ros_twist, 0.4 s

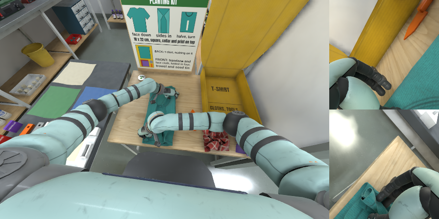R 273 129 805, 0 -15 -99, 3 99 -15, 20, tips 13 23 104, 18 55 105, 4 56 105. L 547 13 812, 25 -20 -95, -12 96 -23, 29, tips 13 -18 105, 18 -60 106, 3 -61 106. Base. Head 7 55. Camera 99 9 1415, 50 7 -86, 12 -99 -1

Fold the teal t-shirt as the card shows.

right_twist: {linear: {x: 0.000, y: -0.003, z: 0.011}, angular: {x: -0.03, y: 0.00, z: 0.00}}
right_gripper: {position: 0.020}
right_thumb: {thumb_x: 0.000, thumb_y: 0.000, thumb_z: 0.000}
right_index: {index_x: 0.000, index_y: 0.000, index_z: 0.000}
right_middle: {middle_x: 0.000, middle_y: 0.000, middle_z: 0.000}
left_twist: {linear: {x: -0.007, y: 0.007, z: 0.013}, angular: {x: 0.01, y: 0.02, z: 0.04}}
left_gripper: {position: 0.032}
left_thumb: {thumb_x: 0.000, thumb_y: 0.000, thumb_z: 0.000}
left_index: {index_x: 0.000, index_y: 0.000, index_z: 0.000}
left_middle: {middle_x: 0.000, middle_y: 0.000, middle_z: 0.000}
cmd_vel: {linear: {x: 0.000, y: 0.000}, angular: {z: 0.000}}
head: {pan: 0.00, tilt: 0.00}
